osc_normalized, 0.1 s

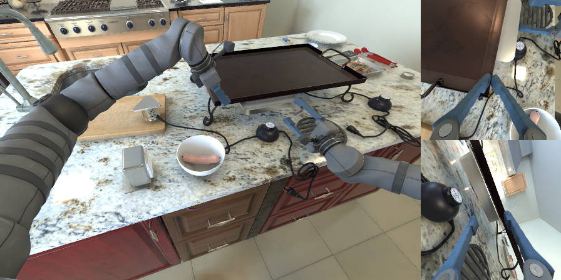R 673 -223 94, 91 41 -2, 11 -19 98, 66. L 659 27 132, 28 -41 -87, -90 -42 -9, 2. Camera 99 10 513, 69 8 -72, 12 -99 0

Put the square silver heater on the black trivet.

[0.027, 0.021, -0.001, -0.065, -0.039, -0.012, -0.06, 0.000, 0.000, 0.000, 0.000, 0.000, 0.000, 1.00]
